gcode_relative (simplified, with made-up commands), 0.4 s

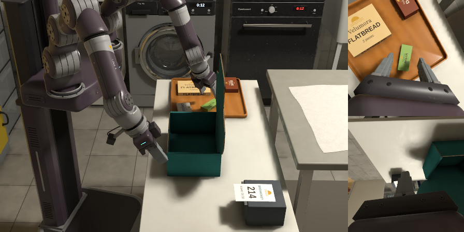R 464 -410 173, 46 20 -87, -39 92 0, 0. L 494 183 76, 22 40 -89, 89 -46 1, 65. Base. Camera 777 -1438 986, -22 82 -53, 97 26 0

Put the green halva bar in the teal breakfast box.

T1 G91 G1 X-0.1 Y0.1 Z0.1
T2 G91 G1 X1.6 Y3.6 Z-8.5
